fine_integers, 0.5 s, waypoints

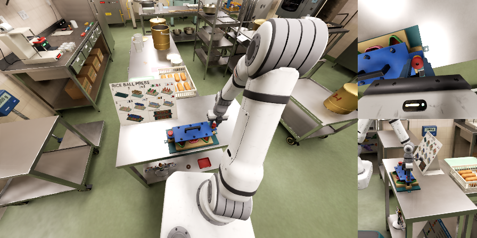R 463 -46 104, 0 0 -100, 9 -100 0, 30. Camera 0 154 735, 62 3 -78, 5 -100 0
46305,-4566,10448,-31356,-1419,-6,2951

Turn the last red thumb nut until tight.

46214,-4558,10537,-31357,-1419,-2,4151
